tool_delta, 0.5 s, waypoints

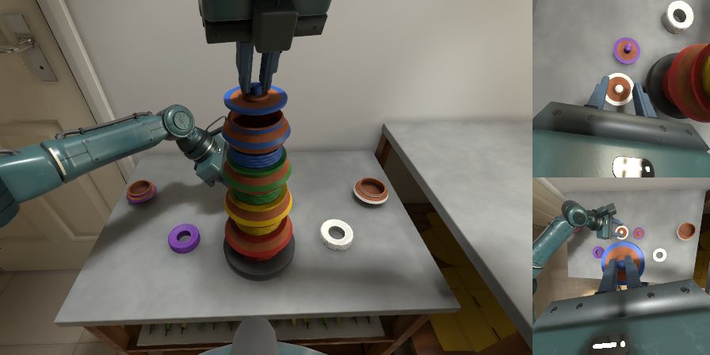R -14 123 317, -12 91 41, 96 0 28, 15. L -56 428 451, 59 81 3, 4 0 -100, 42. Base. Camera 492, 0 67 74, 100 0 0

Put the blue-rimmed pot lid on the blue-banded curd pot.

R493499516500500500485 B500500500
